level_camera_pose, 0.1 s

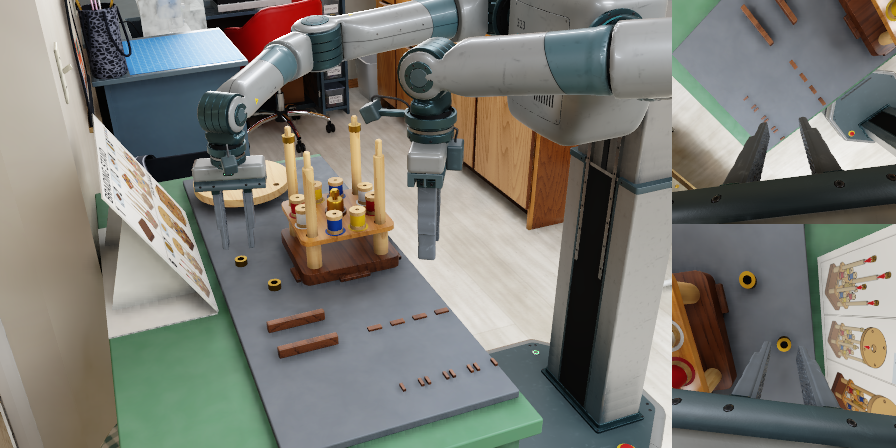R -222 680 1201, -1 100 0, -100 -1 -4, 38. L 110 536 918, 0 100 0, 22 0 98, 45. Base. Camera 749, -2 48 88, 100 5 0
R445670550499600500400499496038 L527634479500600500522500598045 B500500500

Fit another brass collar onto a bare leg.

R445675550
